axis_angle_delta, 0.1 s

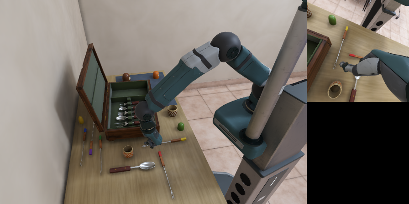R 179 521 110, 37 36 -86, -53 -67 -51, 0, tips 65 35 115, 20 43 117, 5 40 64. Base. Camera -370 748 842, 70 -34 -63, -43 -90 0

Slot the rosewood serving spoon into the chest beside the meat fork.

position: -2.8 5.0 -2.6; rotation: -0.16 0.07 0.98 8.6; thumb: 0.1 -0.1 0.0; index: 0.0 0.0 0.0; middle: 0.0 0.0 0.0
base: 0.0 0.0 0.0
